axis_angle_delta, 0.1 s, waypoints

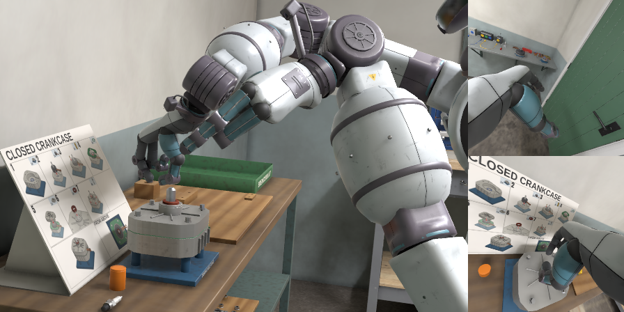R 751 108 1046, 0 -1 -100, 86 -51 0, 9, tips 24 37 134, 26 79 136, 9 55 93. L 532 589 1231, 79 5 -61, 9 -100 4, 68, tips 21 2 153, 21 -118 155, 9 -54 93. Base. Camera 272 1553 1380, 21 -96 -17, -97 -23 7

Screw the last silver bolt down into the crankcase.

right position: -0.3 -0.5 0.0; rotation: 0.05 -0.01 1.00 10.0; gripper: 0.9; thumb: 0.0 0.0 0.0; index: 0.0 0.1 0.0; middle: 0.0 0.0 -0.1
left position: 0.0 0.0 -0.1; rotation: -0.89 -0.38 -0.24 0.1; gripper: 6.7; thumb: 0.0 -0.1 0.0; index: 0.0 0.1 0.1; middle: 0.0 0.0 0.0
base: 0.0 0.0 0.0
